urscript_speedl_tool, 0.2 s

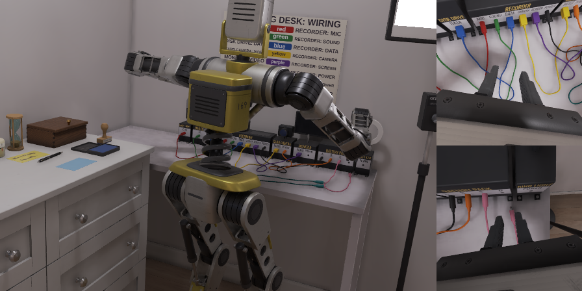R 587 524 1876, 9 91 40, 97 0 -23, 22. L 46 463 2003, 35 89 31, 67 0 -74, 40. Base. Camera 1346, 2 26 96, 100 -8 0

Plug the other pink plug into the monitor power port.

speedl(in_tool([-0.018, 0.008, 0.034, 0.01, 0.00, -0.01]), a=5) # right
rq_move(204) # right
speedl(in_tool([0.000, 0.000, 0.000, 0.00, 0.00, 0.00]), a=5) # left
rq_move(163) # left
set_base([0.000, 0.000, 0.00])
